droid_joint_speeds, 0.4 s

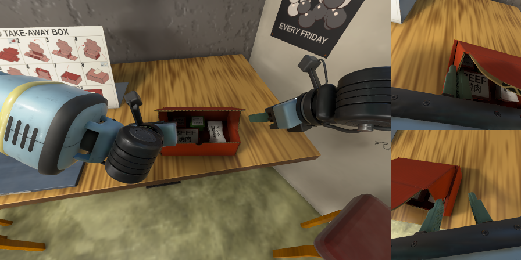R joints 153 57 -119 131 -118 47 61, 527 -179 160, 59 33 -73, 45 -89 -4, 47. L joints 142 26 -119 131 -145 84 120, 528 101 119, 82 1 -58, 3 -100 2, 2. Torso joints 291. Base. Head 0 50. Camera 226 0 457, 64 0 -77, 0 -100 0

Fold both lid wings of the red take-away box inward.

[-0.68, 0.20, 0.70, -0.73, 1.81, -0.27, -1.96, 0.00, 0.01, 0.00, 0.00, 0.01, 0.01, 0.00, 0.00, 1.00, -0.003, 0.000, 0.000, 0.000, 0.00, 0.00]
